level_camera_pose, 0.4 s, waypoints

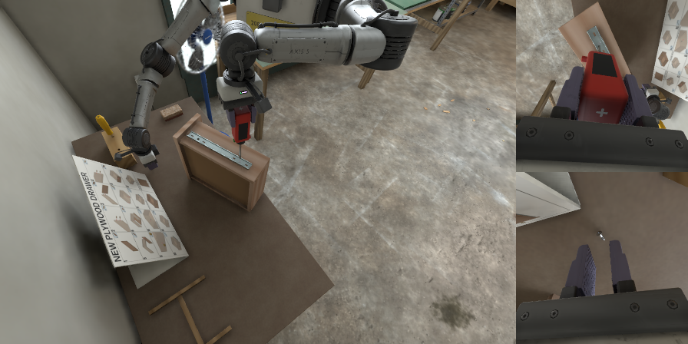R -420 879 580, 0 100 0, -51 0 86, 20. L -21 439 438, 3 99 -14, -94 -2 -35, 42. Base. Camera 1700, 4 85 53, 100 -5 0
R395720395500600500449500586020 L495610360503599486406498465042 B500500500

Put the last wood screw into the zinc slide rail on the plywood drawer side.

R395727395500600500447500585020 L495609359503599487406498465032
